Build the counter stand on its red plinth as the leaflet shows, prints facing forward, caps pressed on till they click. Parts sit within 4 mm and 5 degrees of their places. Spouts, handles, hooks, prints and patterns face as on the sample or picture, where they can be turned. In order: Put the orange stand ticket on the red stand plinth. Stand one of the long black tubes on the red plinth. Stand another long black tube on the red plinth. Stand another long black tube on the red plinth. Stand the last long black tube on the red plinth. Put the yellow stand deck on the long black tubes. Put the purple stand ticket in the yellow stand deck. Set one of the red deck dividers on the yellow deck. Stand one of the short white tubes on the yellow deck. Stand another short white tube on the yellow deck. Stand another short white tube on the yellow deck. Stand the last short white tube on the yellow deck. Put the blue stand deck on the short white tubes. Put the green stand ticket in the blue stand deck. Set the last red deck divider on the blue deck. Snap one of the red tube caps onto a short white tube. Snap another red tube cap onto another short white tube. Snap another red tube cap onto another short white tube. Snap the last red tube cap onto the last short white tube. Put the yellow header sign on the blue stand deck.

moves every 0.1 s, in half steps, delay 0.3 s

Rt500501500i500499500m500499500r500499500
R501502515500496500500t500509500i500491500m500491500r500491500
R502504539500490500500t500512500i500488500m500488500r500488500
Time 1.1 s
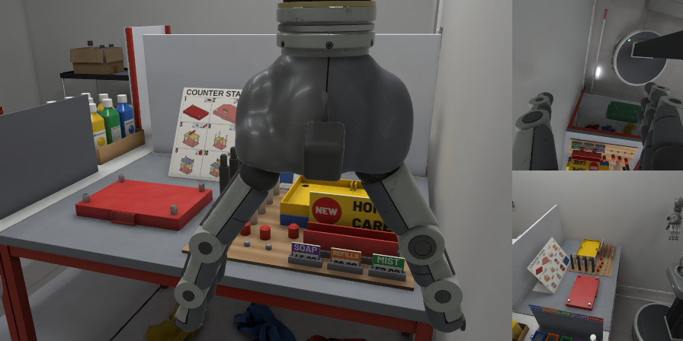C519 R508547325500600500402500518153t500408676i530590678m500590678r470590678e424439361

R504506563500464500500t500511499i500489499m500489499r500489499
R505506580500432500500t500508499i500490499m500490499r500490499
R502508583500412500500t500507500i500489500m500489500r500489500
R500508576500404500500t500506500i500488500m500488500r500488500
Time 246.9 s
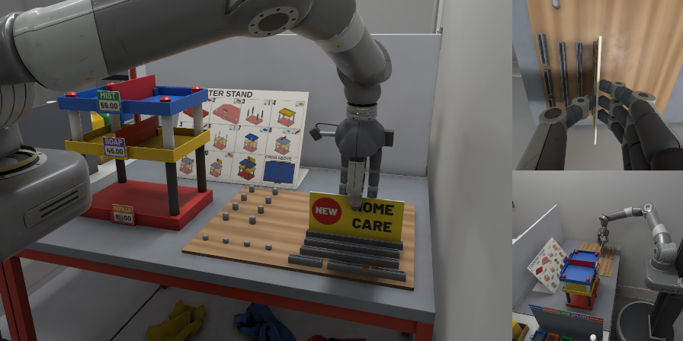C519 R550591476503600508533492594000t500486676i530509679m500510678r470510678e499489391

R500482500
R497462501
R489444507e491472497
R480432515e487466500
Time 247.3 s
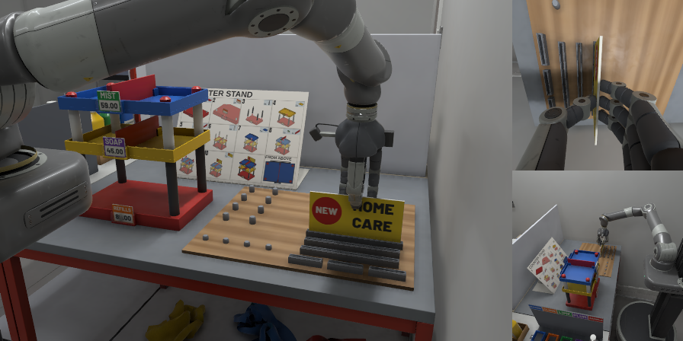C519 R550591476503600508533492594000t500488675i530509678m500509677r470510677e499489391

R464424526e483456507
R448420537e479450512
R439422543e477450518
R436426546e478456522
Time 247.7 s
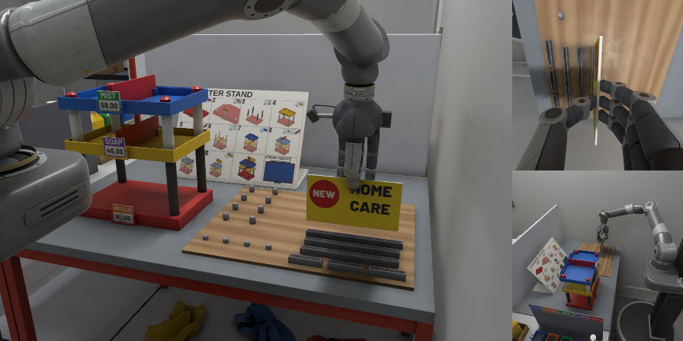C519 R547577478503600508533492594000t500488675i530509678m500509677r470510677e495480391

R438428547e477458524
R436428546e477460526
R436426546e477462526
R436428546e475464530
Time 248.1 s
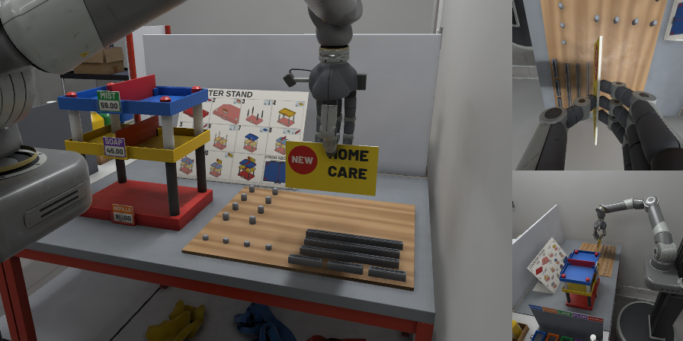C519 R533560488503600508533492594000t500488675i530509678m500509677r470510677e490470395

R435428548e475464532
R435428548e474466534
R436428546e472468535
R436430546e471472537
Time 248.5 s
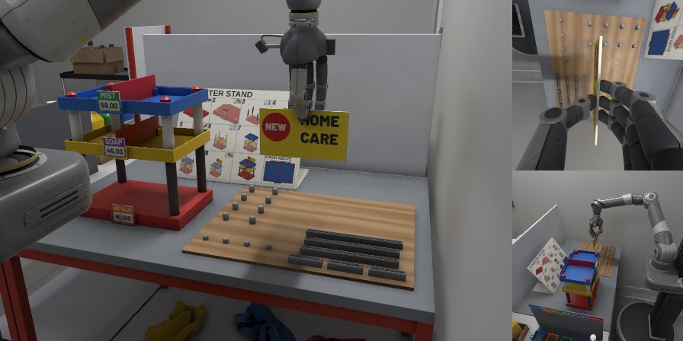C519 R519544498503600508533492594000t500488675i530509678m500509677r470510677e484461401

R435430548e470472539
R435430548e470474540
R432432547e469476542
R429436548e468480544
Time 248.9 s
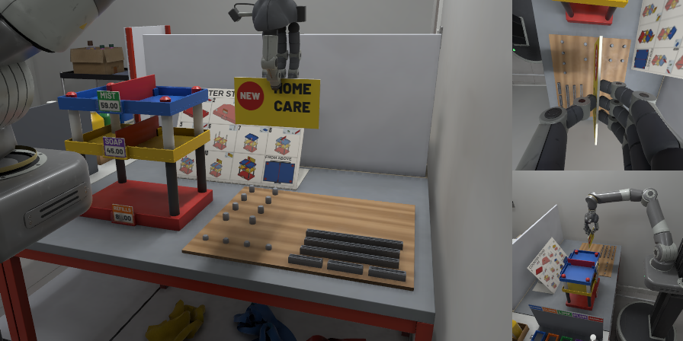C519 R505528509503600508533492594000t500488675i530509678m500509677r470510677e478454409

R424446551498500499500e469484549
R419456553
R416466556
R416470556
